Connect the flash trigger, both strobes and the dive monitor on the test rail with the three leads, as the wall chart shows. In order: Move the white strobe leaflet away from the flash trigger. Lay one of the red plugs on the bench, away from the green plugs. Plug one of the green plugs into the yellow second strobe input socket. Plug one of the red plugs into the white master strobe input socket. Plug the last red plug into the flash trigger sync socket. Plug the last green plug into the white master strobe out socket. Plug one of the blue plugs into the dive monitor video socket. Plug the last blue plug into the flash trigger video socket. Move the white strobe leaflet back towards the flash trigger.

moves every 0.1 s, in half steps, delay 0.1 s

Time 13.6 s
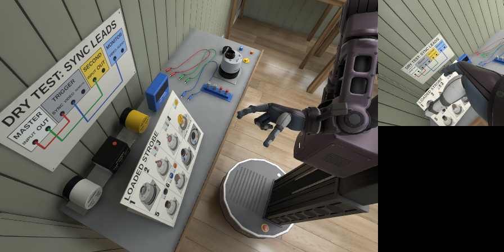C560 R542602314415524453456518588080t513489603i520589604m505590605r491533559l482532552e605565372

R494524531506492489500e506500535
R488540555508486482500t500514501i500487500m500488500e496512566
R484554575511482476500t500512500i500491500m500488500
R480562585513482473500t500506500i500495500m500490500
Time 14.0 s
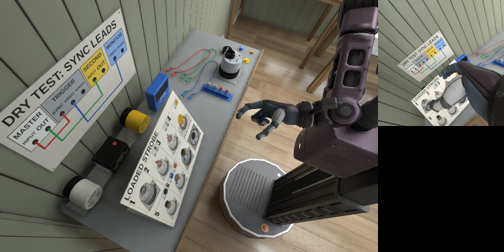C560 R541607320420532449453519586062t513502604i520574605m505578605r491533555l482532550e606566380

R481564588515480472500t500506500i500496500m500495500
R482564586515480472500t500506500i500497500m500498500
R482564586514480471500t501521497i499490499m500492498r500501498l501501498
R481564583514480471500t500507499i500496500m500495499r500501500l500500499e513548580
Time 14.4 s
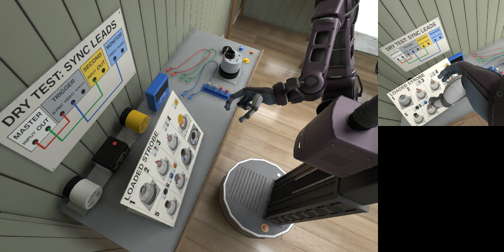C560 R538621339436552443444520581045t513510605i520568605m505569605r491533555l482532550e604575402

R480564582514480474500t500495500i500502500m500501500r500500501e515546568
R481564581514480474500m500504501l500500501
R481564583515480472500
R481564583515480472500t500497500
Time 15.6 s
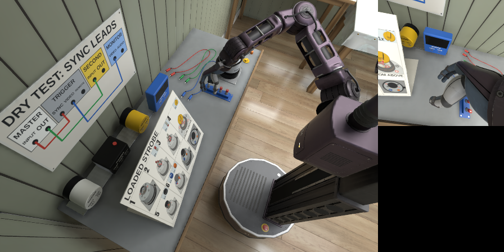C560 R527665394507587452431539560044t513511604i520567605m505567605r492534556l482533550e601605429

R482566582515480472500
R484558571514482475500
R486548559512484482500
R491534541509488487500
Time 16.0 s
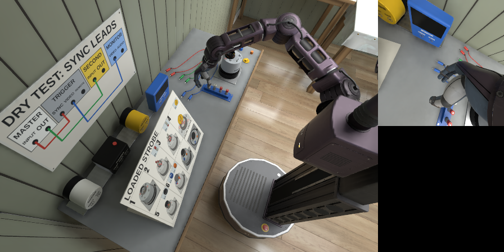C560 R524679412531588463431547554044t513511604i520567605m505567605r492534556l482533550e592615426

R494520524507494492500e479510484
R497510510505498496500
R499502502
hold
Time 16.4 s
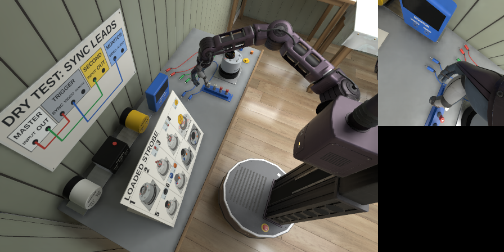C560 R522684419539587469431550553044t513511604i520567605m505567605r492534556l482533550e587618423

hold
R501498498
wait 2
R500496496
hold
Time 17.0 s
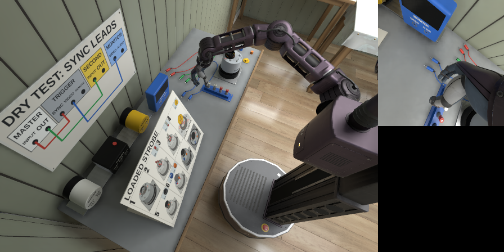C560 R522684419540587470431550553044t513511604i520567605m505567605r492534556l482533550e587618423

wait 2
R501498498
R501494498
R501484498e500486500
R501472498e500474500
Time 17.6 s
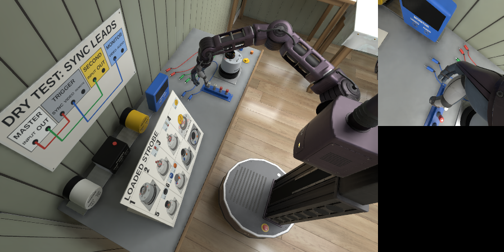C560 R522684419540587470431550553044t513511604i520567605m505567605r492534556l482533550e587618423

R502464496e500466500
R502458496e500462500
R501450498e500458500
R499454497e500460500
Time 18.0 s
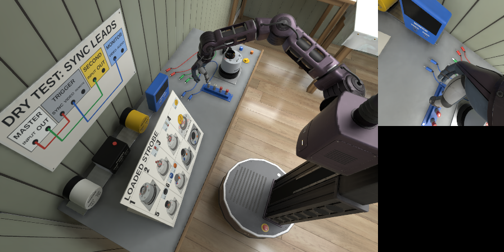C560 R522676419540587470431550553044t513511604i520567605m505567605r492534556l482533550e587611423

R499456497e500460500
R502460496e500460500
R502462496e500462500
R501462498e500464500
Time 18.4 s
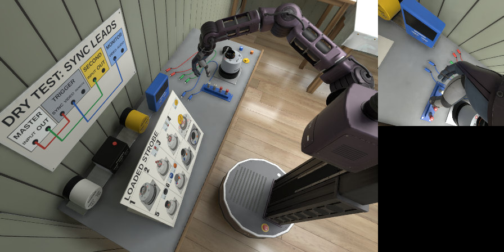C560 R522667419540587470431550553044t513511604i520567605m505567605r492534556l482533550e588602423

R501462498e500464500
R502462496e500464500
R502464496e500466500
R501468498e499470502
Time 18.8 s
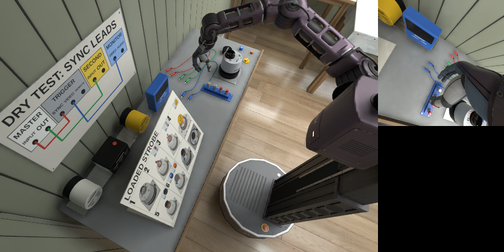C560 R522659419540587470431550553044t513511604i520567605m505567605r492534556l482533550e588594423

R499462497e499464502
R499456497e500458500
R502456496e500456500
R502456496e500458500
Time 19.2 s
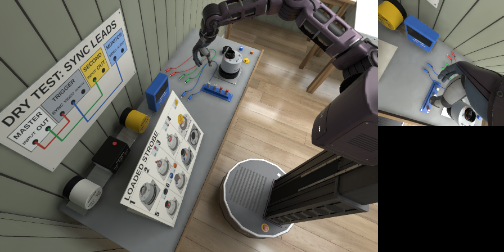C560 R522651419539587470431550553044t513511604i520567605m505567605r492534556l482533550e587586423

R501458498e500460500
R501460498e500460500
R502460496e500460500
R502458496e500462500
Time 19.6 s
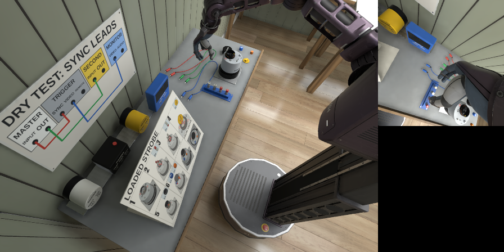C560 R522642419540587470431550553044t513511604i520567605m505567605r492534556l482533550e587577423

R502464496e500466500
R499466497e500468500
R499464497e499466502
R502458496e499460502
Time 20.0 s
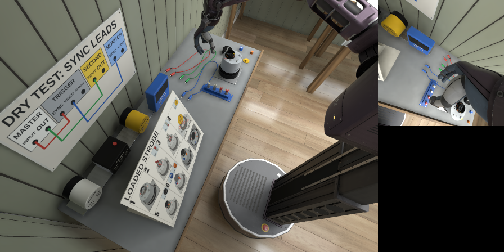C560 R522634419539587470431550553044t513511604i520567605m505567605r492534556l482533550e587569423

R502460496e500458500
R501466498e498462499
R501476498e498472499
R502486496e500486500
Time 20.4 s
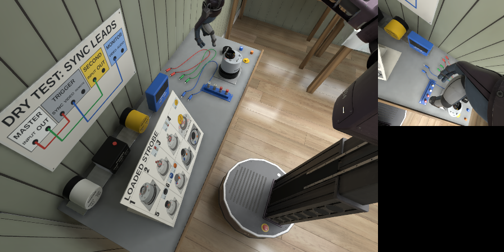C560 R522626419539587470431550553044t513511604i520567605m505567605r492534556l482533550e587560423

Re502494501
hold
hold
hold
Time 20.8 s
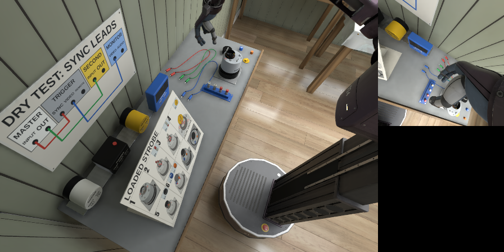C560 R522625419539587470431550553044t513511604i520567605m505567605r492534556l482533550e587558423

hold
B501502502
B504511509
B507523520
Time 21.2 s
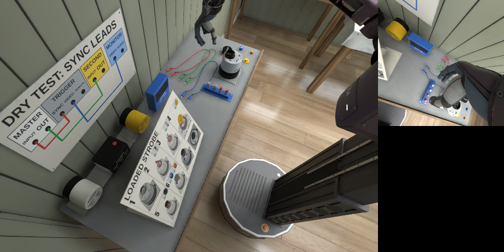C560 R522625418539587470431550552044t513511604i520567605m505567605r492534556l482533550e587558423

R492500489 B511535531
B514545541
B516553547
B517558550
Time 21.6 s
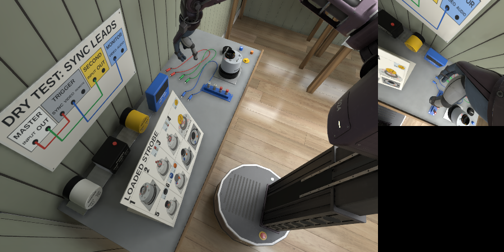C560 R500625392543587474426550545044t513511604i520567605m505567605r492534556l482533550e568558406

B517560552
B517558551
B515553548
B513545541
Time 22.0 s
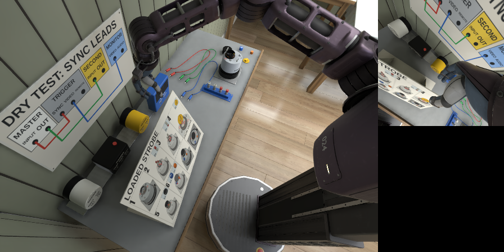C560 R474625349546587481420550533044t513511604i520567605m505567605r492534556l482533550e539558374

B511537532
B508525522
B504512511
hold
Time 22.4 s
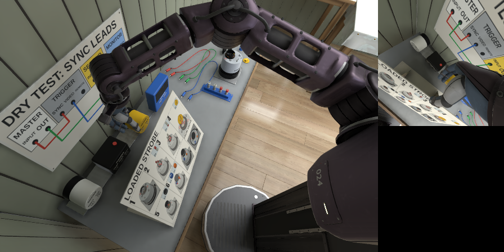C560 R462625322548587486417550526044t513511604i520567605m505567605r492534556l482533550e523558351

hold
hold
hold
hold
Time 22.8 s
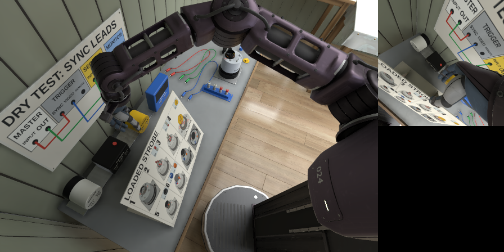C560 R463625325548587485417550526044t513511604i520567605m505567605r492534556l482533550e522558350

hold
hold
hold
R515520494
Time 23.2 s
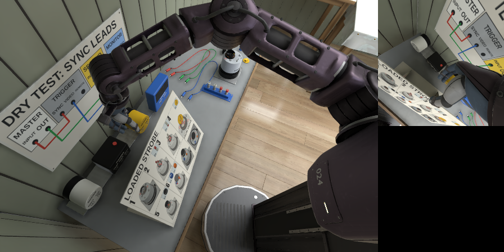C560 R462625323548587485417550526044t513511604i520567605m505567605r492534556l482533550e522558350

R525536488
R521528491
hold
hold
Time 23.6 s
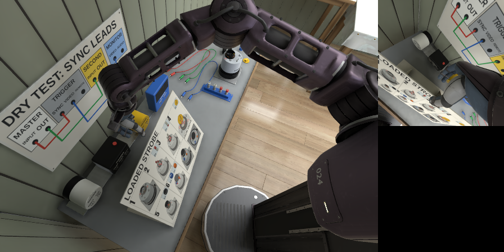C560 R466630322548587485417550526044t513511604i520567605m505567605r492534556l482533550e523560352

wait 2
R511516506t500506500i500498500m500498500r500500499
R519536515t501521496i500490499m500490498r500500498l500500498
R527554522500502500500t500510499i500495500m500495499r500500499l500500499
R530562524t502524494i499487498m500487497r500500498l500500498e512538532
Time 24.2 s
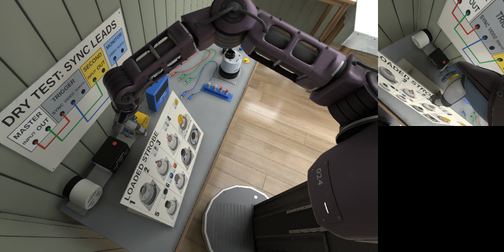C560 R467634324548587485417550526034t513518604i520564605m505564605r492534555l482533550e523561354

R532560516t499490502i500504500m500503501r500500501l500500501
R531556506
R528550495
R525542491m500503501
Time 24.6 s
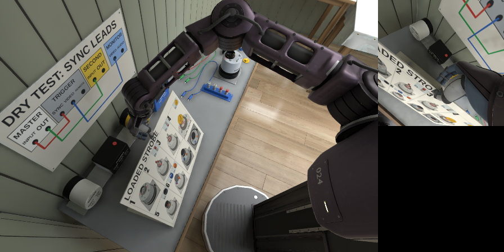C560 R474647328548587485417550526027t513522604i519561605m505561604r492534555l482533549e526568359

R517526494e502518505
Re503514506
hold
R505502496r500500502
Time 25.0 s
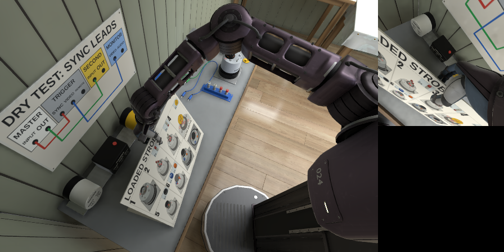C560 R476653327547587485417550526036t512515604i520564605m505564605r492534554l482533550e526571360

Rt500505500i500496501m500495500
hold
Rt500505500i500496500m500495500
Rt500504500i500494500m500495500
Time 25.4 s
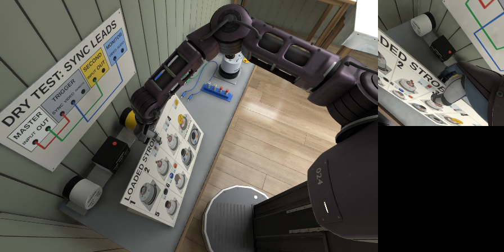C560 R476653327547587485417550526030t512518604i520562606m505560605r492534554l482533550e526571361

Rt500504500i500494500m500495500
Rt500504500i500495500m500494500
Rt500504500i500494500m500494500
Rt500504500i500494500m500494500
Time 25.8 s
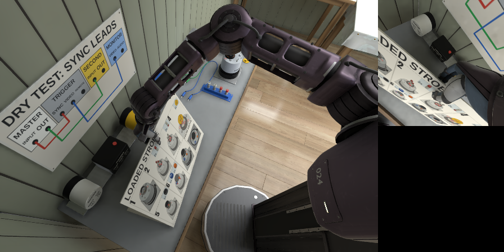C560 R476653327547587485417550526020t512523605i520555606m505555606r492534554l482533550e526571361

Rt500504500i500494500m500494500
Rt500505500i500494500m500494500
Rt500505500i500494500m500494500
Rt500501500i500494500m500495500
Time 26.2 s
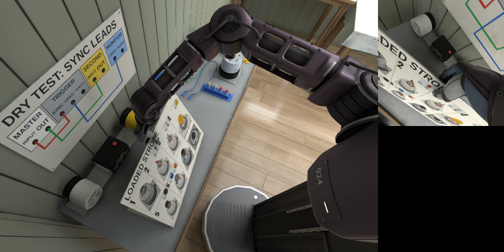C560 R476653327547587485417550526008t512527605i520549606m505547606r492534554l482533550e526571361

Rt501506498i500497498m500498498
Rt502521491i498491495m499492494r500501500l501500499
Rt505535481i496486491m499486490r500501498l501500498
Rt507542470i496483489m498483487
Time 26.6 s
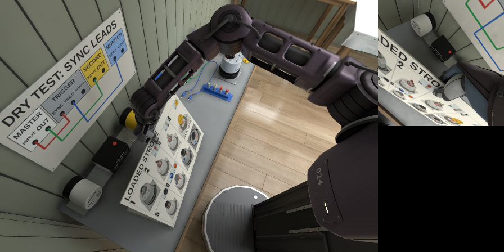C560 R477653327547587485417550526000t513529604i519541604m505542604r492534553l482533550e526571361

R504502497500502500500t507541471m499484488r500500498l501500498
Rt507541471i495483490m499483488r500500498l501500498
R501502498
Rr500500498l500500498
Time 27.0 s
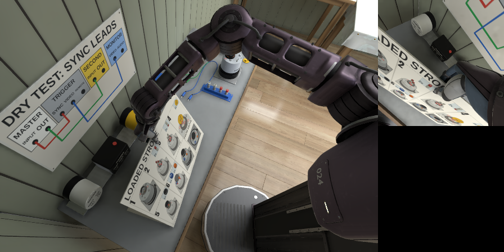C560 R477653327548587485418550526000t512532603i519541603m505541603r492535550l483533547e526571361

Rr500500498l500500498
hold
Rr500501498l500501498
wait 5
R502484496498500495500
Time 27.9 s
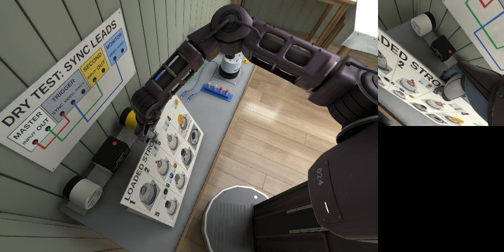C560 R477653327547587484417550527000t512532603i519541603m505541603r492536547l482534543e526572361

R504466493495500488500
R507448479497500489500
R517444461499500490500
R530460441
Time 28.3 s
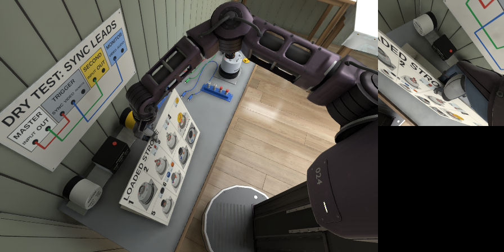C560 R478647325552583483421555526000t513532603i519541604m505541603r492536547l482534543e526569360

R539482425
R539494425498502499500e487482477
R537498433498508499500e490486481
R531498453500514500500e493492487
